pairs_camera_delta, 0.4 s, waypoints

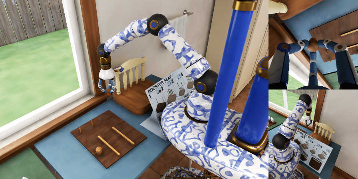R -152 1 1254, 4 83 55, -16 55 -82, 25, tips 0 -21 146, 17 10 145, -17 10 145. Base. Camera 867, -3 -83 -55

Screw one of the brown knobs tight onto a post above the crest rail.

position x=+14 y=-155 z=-10 rotation rx=-0.5 ry=-12.3 rz=-8.8 grip=-14 thumb thumb_x=+0 thumb_y=+7 thumb_z=-3 index index_x=-9 index_y=-5 index_z=-5 middle middle_x=+9 middle_y=-5 middle_z=-4 | base forward=+0 left=+0 turn_left=+0.0
